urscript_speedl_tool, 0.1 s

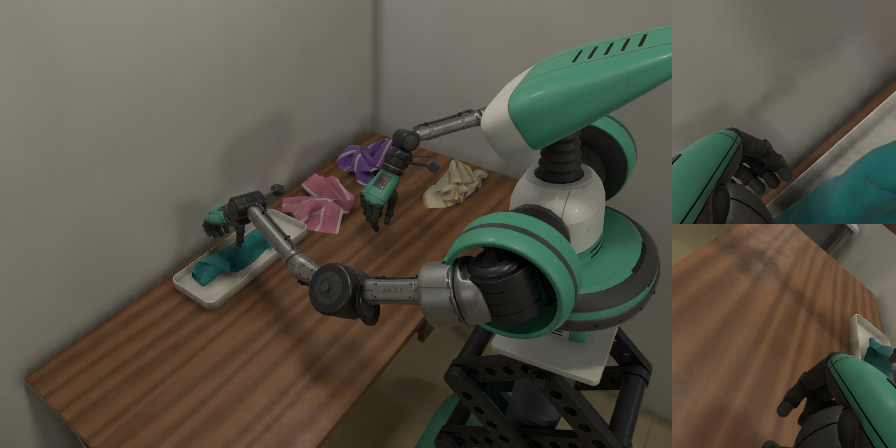R 87 847 1060, 0 100 0, -70 1 -72, 13, tips 15 27 124, 15 66 125, 7 44 74, -10 40 66, -21 39 60. L -299 853 1033, -10 99 11, 68 15 -72, 45, tips 15 -17 124, 21 -77 125, 4 -78 125, -12 -79 122, -27 -81 109. Base. Camera 1708, -2 62 78, 100 4 0

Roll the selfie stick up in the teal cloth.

speedl(in_tool([0.000, 0.000, 0.000, 0.00, 0.00, 0.00]), a=5) # right
rq_move(220) # right
set_thumb([0.000, 0.000, 0.000]) # right
set_index([0.000, 0.000, 0.000]) # right
set_middle([0.000, 0.000, 0.000]) # right
set_ring([0.000, 0.000, 0.000]) # right
set_little([0.000, 0.000, 0.000]) # right
speedl(in_tool([0.000, 0.000, 0.000, 0.00, 0.00, 0.00]), a=5) # left
rq_move(128) # left
set_thumb([0.000, 0.000, 0.000]) # left
set_index([0.000, 0.000, 0.000]) # left
set_middle([0.000, 0.000, 0.000]) # left
set_ring([0.000, 0.000, 0.000]) # left
set_little([0.000, 0.000, 0.000]) # left
set_base([0.000, 0.000, 0.00])
